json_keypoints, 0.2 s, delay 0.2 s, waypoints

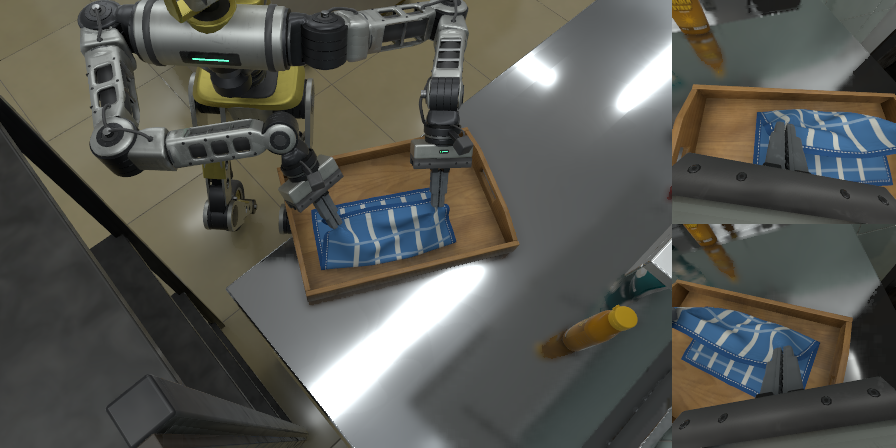R 387 264 116, 43 47 -77, 74 -67 -1, 2. L 327 470 116, 67 7 -74, 10 -99 0, 2. Camera 778 296 962, -41 -3 -91, -7 100 0
{"right": {"points": [335.5, 206.9, 208.7, 378.5, 270.9, 116.1, 394.5, 256.3, 116.0]}, "left": {"points": [246.7, 461.5, 205.4, 327.9, 458.8, 116.5, 325.7, 480.4, 116.5]}}

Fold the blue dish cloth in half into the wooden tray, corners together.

{"right": {"points": [310.5, 205.8, 189.9, 350.0, 264.0, 92.2, 364.8, 250.5, 92.2]}, "left": {"points": [225.6, 456.4, 185.6, 301.9, 452.7, 92.5, 300.2, 472.6, 92.5]}}
